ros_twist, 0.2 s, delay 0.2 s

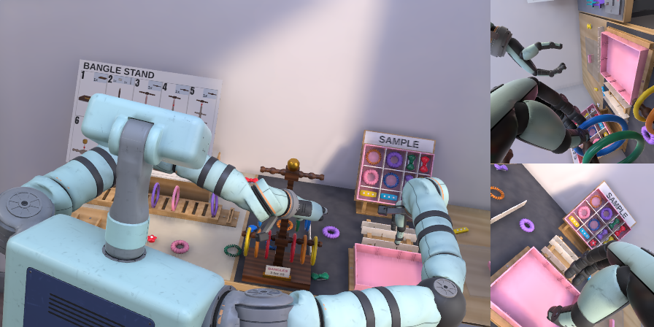R 654 -359 934, 0 0 -100, 96 28 0, 38, tips 12 14 104, 18 65 106, 3 65 105. L 598 -164 947, 77 13 -62, -25 96 -11, 4, tips 12 -30 104, 18 -46 105, 3 -47 105. Base. Camera -542 -430 1801, 79 31 -53, 41 -91 9

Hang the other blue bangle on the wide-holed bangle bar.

right_twist: {linear: {x: 0.000, y: 0.000, z: 0.000}, angular: {x: 0.00, y: 0.00, z: 0.00}}
right_gripper: {position: 0.038}
right_thumb: {thumb_x: 0.000, thumb_y: 0.000, thumb_z: 0.000}
right_index: {index_x: 0.000, index_y: 0.000, index_z: 0.000}
right_middle: {middle_x: 0.000, middle_y: 0.000, middle_z: 0.000}
left_twist: {linear: {x: 0.001, y: -0.004, z: -0.009}, angular: {x: -0.04, y: 0.00, z: 0.26}}
left_gripper: {position: 0.000}
left_thumb: {thumb_x: 0.000, thumb_y: 0.000, thumb_z: 0.000}
left_index: {index_x: 0.000, index_y: 0.000, index_z: 0.000}
left_middle: {middle_x: 0.000, middle_y: 0.000, middle_z: 0.000}
cmd_vel: {linear: {x: 0.000, y: 0.000}, angular: {z: 0.00}}
